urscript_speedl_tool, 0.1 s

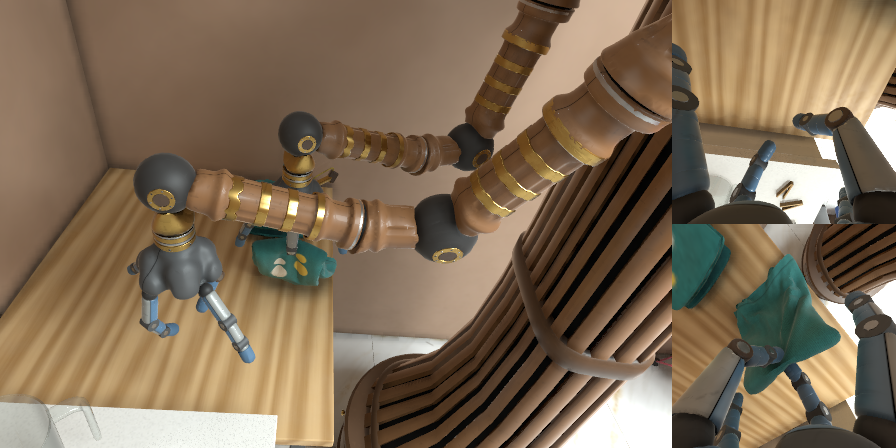R -21 669 727, 0 100 2, 3 2 -100, 4, tips 0 -13 174, 115 0 177, 0 10 172, -116 0 177. L -189 639 489, 0 100 0, 58 0 82, 43, tips 0 31 179, 146 0 157, 0 -31 178, -146 0 157. Camera 827, 7 63 77, 99 -12 0

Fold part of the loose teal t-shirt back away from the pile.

speedl(in_tool([0.003, -0.029, -0.042, -0.07, -0.01, 0.01]), a=5) # right
rq_move(255) # right
set_thumb([0.000, 0.000, 0.000]) # right
set_index([0.000, 0.000, 0.000]) # right
set_middle([0.000, 0.000, 0.000]) # right
set_ring([0.000, 0.000, 0.000]) # right
speedl(in_tool([0.000, 0.000, 0.000, 0.00, 0.00, 0.00]), a=5) # left
rq_move(199) # left
set_thumb([0.000, 0.000, 0.000]) # left
set_index([0.000, 0.000, 0.000]) # left
set_middle([0.000, 0.000, 0.000]) # left
set_ring([0.000, 0.000, 0.000]) # left
